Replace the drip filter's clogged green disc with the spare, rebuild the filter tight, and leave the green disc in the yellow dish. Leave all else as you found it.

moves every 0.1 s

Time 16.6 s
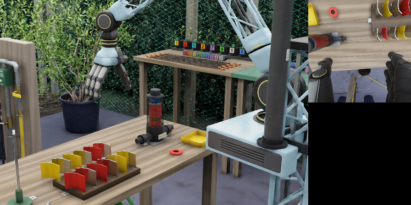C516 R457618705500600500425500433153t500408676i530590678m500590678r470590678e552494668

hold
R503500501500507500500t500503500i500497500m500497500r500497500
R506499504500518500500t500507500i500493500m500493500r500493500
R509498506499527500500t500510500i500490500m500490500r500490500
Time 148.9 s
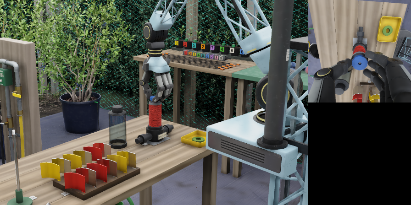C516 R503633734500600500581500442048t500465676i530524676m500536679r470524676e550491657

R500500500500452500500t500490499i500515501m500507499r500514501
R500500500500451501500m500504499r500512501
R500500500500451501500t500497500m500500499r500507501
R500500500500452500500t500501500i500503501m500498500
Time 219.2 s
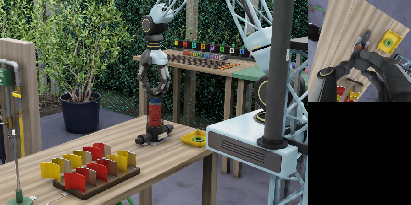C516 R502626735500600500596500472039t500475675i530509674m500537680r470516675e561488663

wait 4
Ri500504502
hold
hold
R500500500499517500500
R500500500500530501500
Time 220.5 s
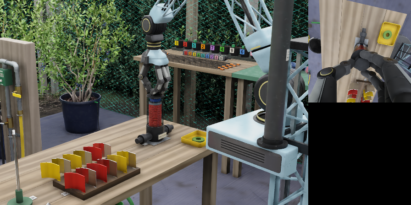C516 R502626735500600500584500446039t500475675i530510674m500537680r470515675e559488661

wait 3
Rt500511497i500502501m500482496r500497499
Rt500501500i500499500m500499500r500500501
Rt500499500i500501500m500501500r500501500
hold
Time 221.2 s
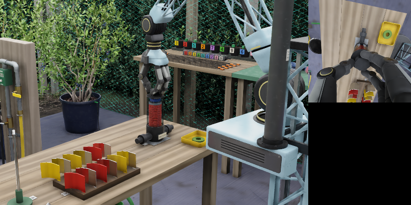C516 R502626735500600500583500445043t500474676i530510674m500540680r470516676e559488661

Rt500499500i500502500r500501500
R500499499i500503500m500500499r500501500
R500490499t500495500i500508501m500504500r500506500e507496500
R500479498t500490500i500517503m500505499r500516501e512493496
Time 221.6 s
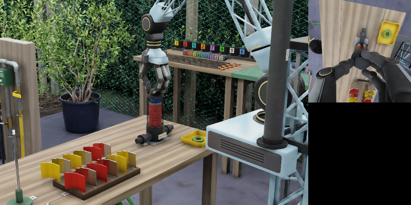C516 R502623735500600500583500444047t500471676i530515675m500542680r470519676e560487661

R501466498t500487500i500522503m500507498r500523501e515491490
R500460499t500487500i500526502m500508498r500520501
R500458501t500487500i500520501m500509499r500515501
R500459501t500488500i500516501m500509500r500511501
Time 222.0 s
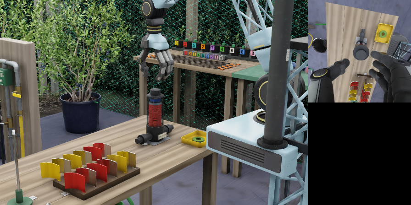C516 R502607735500600501583500444071t500457676i530541677m500551678r470542677e566483656

R500467500t500487500i500512501m500510500r500511501
R500477500t500487500i500512500m500511500r500512500
R500488501i500509500m500508500r500509500
Rm500504500
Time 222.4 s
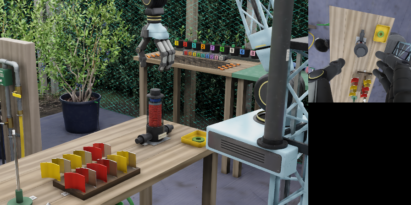C516 R502598735500600500583500444095t500444676i530554678m500562678r470554678e570482654

R500500500m500500499
Rm500498500
Rm500497500
Rm500497500
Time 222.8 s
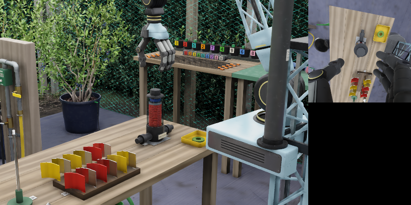C516 R502598735500600500583500444094t500443676i530555678m500560678r470555678e569482654

Rm500497500
Rm500497500
Rm500497500
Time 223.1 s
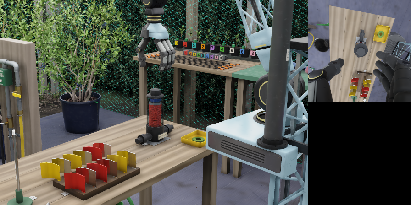C516 R502598735500600500583500444092t500443676i530555678m500558678r470555678e569482654

done
